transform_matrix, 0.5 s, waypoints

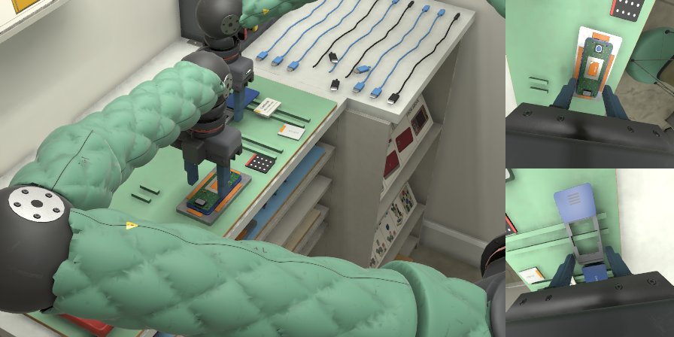R 772 -7 30, 0 0 -100, 98 20 0, 57. L 625 183 53, 0 0 -100, -98 -20 0, 50. Camera -62 828 901, 51 -56 -66, -74 -67 0
right matrix: -0.198 0.980 -0.004 0.772 0.980 0.198 0.000 -0.007 0.001 -0.004 -1.000 0.030; gripper: 0.057
left matrix: 0.203 -0.979 -0.001 0.625 -0.979 -0.203 0.001 0.183 -0.002 0.001 -1.000 0.053; gripper: 0.050

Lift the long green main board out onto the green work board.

right matrix: -0.198 0.980 -0.005 0.772 0.980 0.198 -0.001 -0.007 0.000 -0.005 -1.000 0.030
left matrix: 0.204 -0.979 -0.002 0.625 -0.979 -0.204 0.002 0.183 -0.002 0.002 -1.000 0.034
